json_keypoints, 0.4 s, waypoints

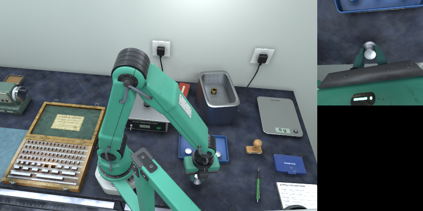R 207 -209 955, 0 0 -100, 83 -56 0, 29. Camera -142 -418 1805, 40 51 -76, 78 -62 0
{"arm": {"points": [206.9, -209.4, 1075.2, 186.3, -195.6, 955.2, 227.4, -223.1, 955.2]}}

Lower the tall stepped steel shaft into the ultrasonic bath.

{"arm": {"points": [308.6, -146.0, 1175.5, 292.4, -135.1, 1055.5, 325.1, -157.1, 1055.6]}}
